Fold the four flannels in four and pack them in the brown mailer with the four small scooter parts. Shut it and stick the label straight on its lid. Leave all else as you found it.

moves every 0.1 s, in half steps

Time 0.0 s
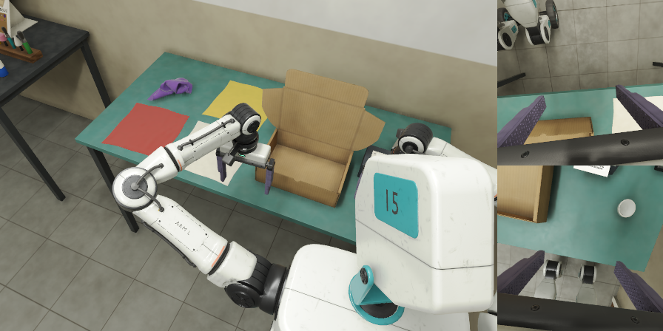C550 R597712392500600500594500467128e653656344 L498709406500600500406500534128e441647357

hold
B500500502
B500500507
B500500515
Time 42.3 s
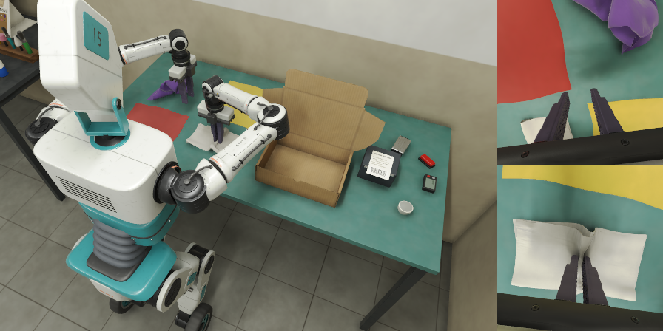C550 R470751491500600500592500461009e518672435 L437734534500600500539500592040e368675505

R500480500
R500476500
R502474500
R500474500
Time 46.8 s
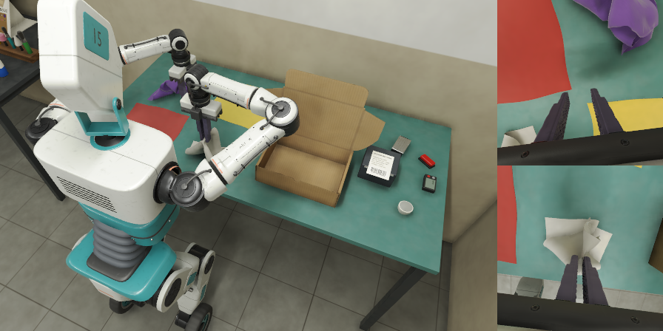C550 R461725466500600500592500461009e523657423 L437734534500600500539500592040e368675505

R486524472
R488526472
R488530472
R490534473
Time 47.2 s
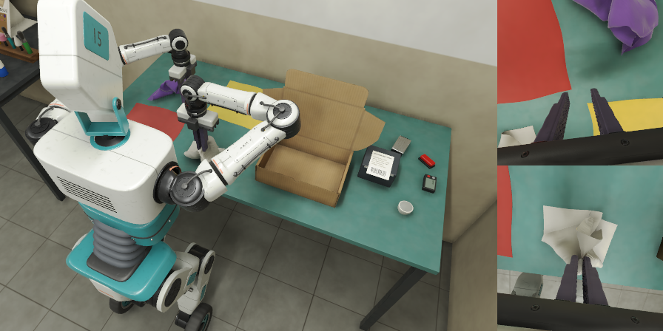C550 R458731460500600500592500461009e524659423 L437734534500600500539500592040e368675505

R490536475
R489538477e501508502
R487542476
R489544477
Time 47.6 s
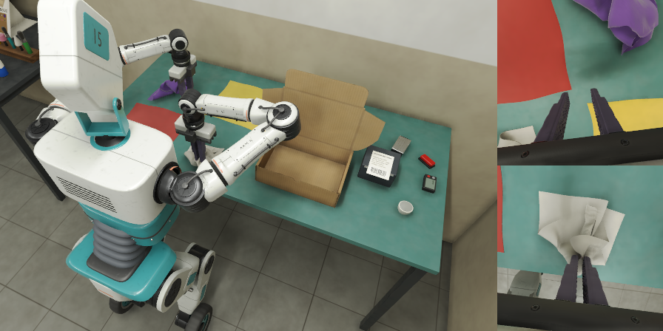C550 R456739455500600500592500461009e524661424 L437734534500600500539500592040e368675505

R491542479
R495526488
hold
hold
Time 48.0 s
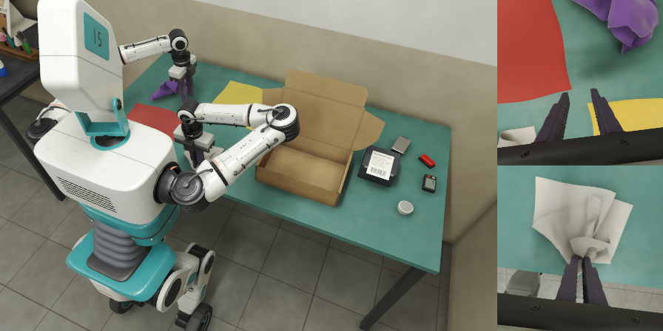C550 R455745452500600500592500461009e524664426 L437734534500600500539500592040e368675505

R500500500
R500500500500500500510
R500500500500500500508
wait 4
R500500500500500500518
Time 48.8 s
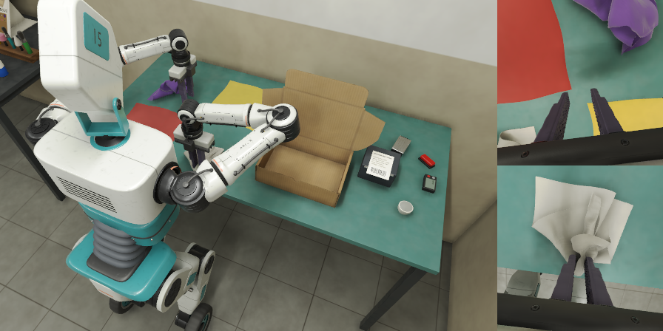C550 R455745452500600500592500461017e524664426 L437734534500600500539500592040e368675505

hold
hold
hold
hold
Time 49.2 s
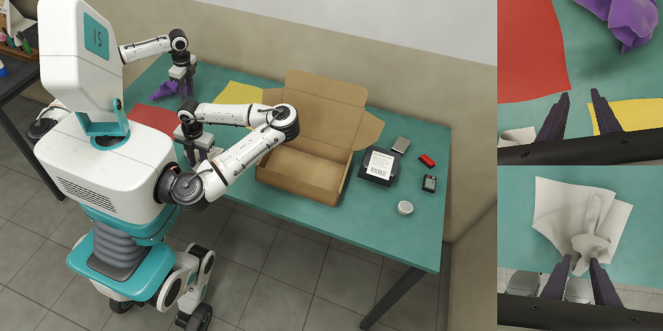C550 R455745452500600500592500461035e524664426 L437734534500600500539500592040e368675505

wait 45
R500498500
R500492500
R500486500500500500503
R500476500
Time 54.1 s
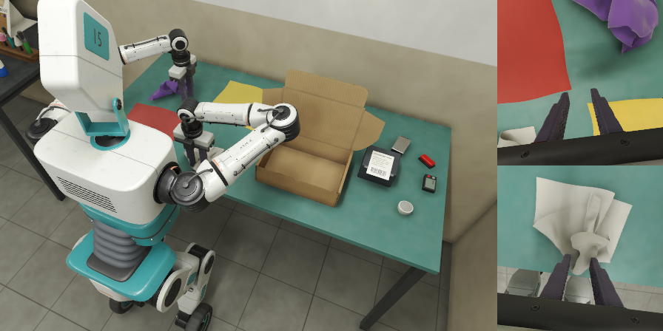C550 R455744452500600500592500461035e524663425 L437734534500600500539500592040e368675505

R500470500500500500505
R500474502
R502482500500502500500
R502490500500516500500
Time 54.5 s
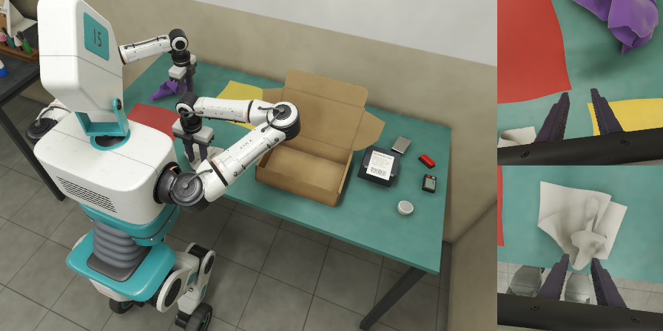C550 R455738452500600500592500461040e524661424 L437734534500600500539500592040e368675505

R502496500500530500500
R503500503500536500500e499488496
R505500503500538500500
R507500504500538500500 L501500496
